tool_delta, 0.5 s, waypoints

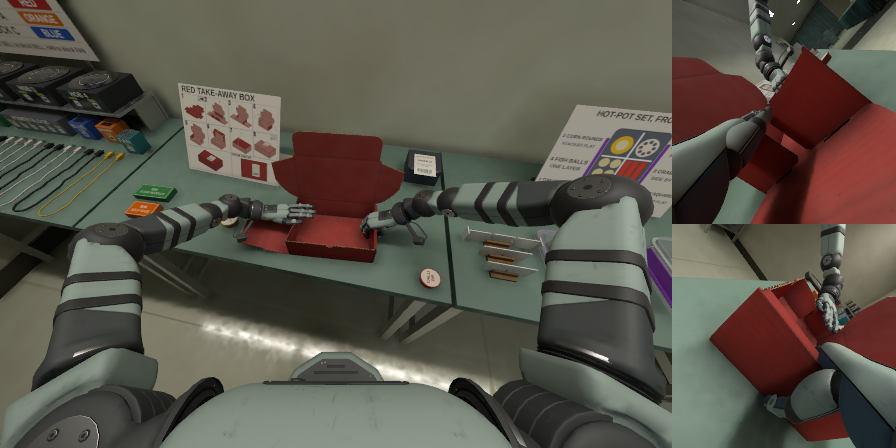R 114 595 385, -12 99 3, -98 -12 14, 13, tips 12 27 105, 17 52 105, 3 52 104, -10 54 102. L -135 600 427, 48 88 6, -87 48 -9, 22, tips 39 -89 63, 22 -120 81, 4 -127 88, -15 -122 81. Base. Head 0 54. Camera 1431, 0 81 59, 100 0 0

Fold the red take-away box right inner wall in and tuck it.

R500499490499501501499t500500500i500499500m500499500r500500500 L501504506499501499501t503501500i500500500m499497495r500502503 B500500500
